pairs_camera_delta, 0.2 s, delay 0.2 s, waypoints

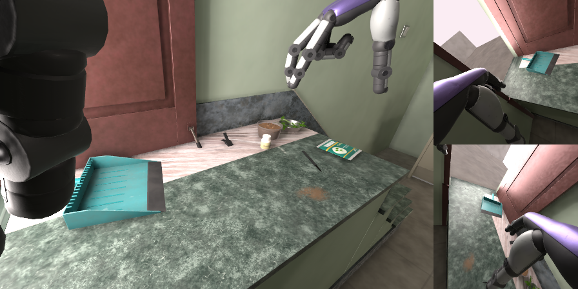R 296 -157 505, -3 89 46, -97 -13 19, 168, tips 26 -19 216, 41 182 218, 11 183 219, -17 70 117, -37 67 110. L 16 29 58, -3 88 47, 97 13 -19, 168, tips 26 19 216, 37 -182 218, 7 -183 219, -22 -184 213, -49 -181 180. Camera 397, 3 -88 -47

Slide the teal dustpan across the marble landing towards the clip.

R: position x=-7 y=+2 z=-2 rotation rx=-0.2 ry=+0.0 rz=+0.2 grip=-13 thumb thumb_x=+0 thumb_y=+12 thumb_z=+2 index index_x=+1 index_y=-15 index_z=+1 middle middle_x=+0 middle_y=-12 middle_z=+0 ring ring_x=+0 ring_y=+1 ring_z=-1 little little_x=+0 little_y=+1 little_z=-6 | L: position x=+0 y=+0 z=-1 rotation rx=+0.0 ry=-0.1 rz=+0.1
